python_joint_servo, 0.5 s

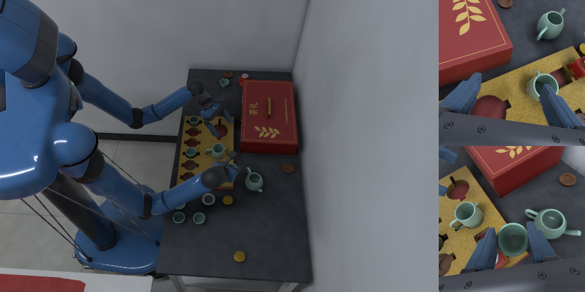R joints 15 12 117 35 -97 140, 572 -213 146, 54 45 -71, 64 -77 1, 48. L joints -11 24 98 28 -92 142, 622 7 133, 35 -54 -77, -84 -54 0, 94. Torso joints 617. Base. Camera 275 -839 1313, 20 53 -82, 93 -37 -1
right.servo_j([0.258, 0.212, 2.037, 0.617, -1.697, 2.441])
right.gripper.move(0.048)
left.servo_j([-0.187, 0.426, 1.709, 0.487, -1.606, 2.486])
left.gripper.move(0.094)
torso.move(0.617)
base.move(0.000, 0.000, 0.000)

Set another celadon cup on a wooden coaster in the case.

right.servo_j([0.240, 0.016, 2.259, 0.765, -1.855, 2.300])
right.gripper.move(0.038)
left.servo_j([-0.189, 0.423, 1.711, 0.484, -1.600, 2.486])
